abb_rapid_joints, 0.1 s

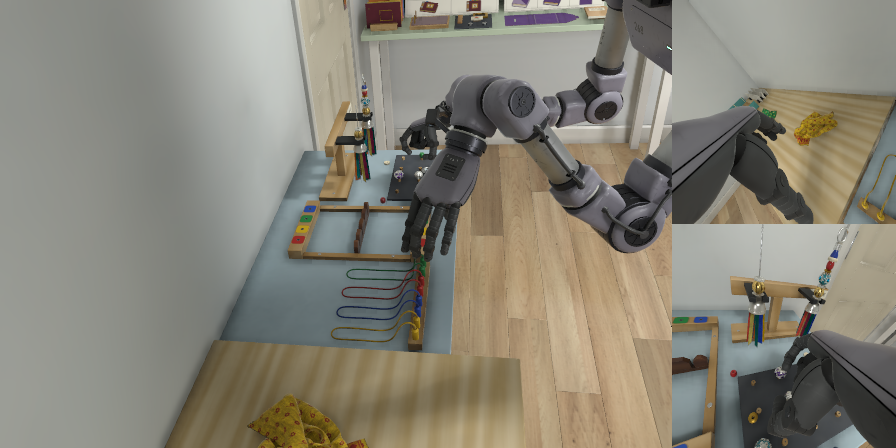R joints -6 10 105 -11 -65 67, 471 -362 103, 28 24 -93, 58 -81 -3, 21, tips 16 21 108, 23 72 110, 5 44 74, -11 40 66, -27 37 60. L joints 30 8 115 160 111 -147, 560 266 330, 9 0 -100, -67 -74 -6, 96, tips 15 12 123, 26 -105 124, 5 -106 125, -16 -106 122, -40 -102 103. Torso joints 599. Base. Camera 711 1066 934, 0 -82 -58, -99 8 -11
T_ROB_R: MoveAbsJ [-5.7,9.7,105.1,-11.3,-64.6,67.5], vmax, fine, tool0;
T_ROB_R: g_MoveTo 21.3;
T_ROB_R: Set_thumb [15.7,21.3,108.1];
T_ROB_R: Set_index [23.1,71.7,109.8];
T_ROB_R: Set_middle [5.0,43.6,74.2];
T_ROB_R: Set_ring [-11.3,40.1,65.9];
T_ROB_R: Set_little [-27.0,37.4,59.6];
T_ROB_L: MoveAbsJ [29.9,7.6,115.1,159.7,111.5,-146.5], vmax, fine, tool0;
T_ROB_L: g_MoveTo 96.0;
T_ROB_L: Set_thumb [15.0,12.0,123.1];
T_ROB_L: Set_index [25.9,-105.4,124.4];
T_ROB_L: Set_middle [5.0,-106.2,125.3];
T_ROB_L: Set_ring [-16.1,-106.4,121.7];
T_ROB_L: Set_little [-39.7,-102.0,103.2];
Set_torso [598.7];
Set_base [0.0,0.0,0.0];

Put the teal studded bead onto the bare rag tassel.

T_ROB_R: MoveAbsJ [-12.2,7.1,105.6,-13.5,-57.9,69.2], vmax, fine, tool0;
T_ROB_R: g_MoveTo 21.4;
T_ROB_R: Set_thumb [15.7,21.1,108.1];
T_ROB_R: Set_index [23.6,71.7,109.7];
T_ROB_R: Set_middle [5.0,43.6,74.3];
T_ROB_R: Set_ring [-11.5,40.0,65.4];
T_ROB_R: Set_little [-27.2,37.2,59.0];
T_ROB_L: MoveAbsJ [29.9,7.6,115.0,159.7,111.4,-146.5], vmax, fine, tool0;
Set_base [0.1,-0.1,0.0];
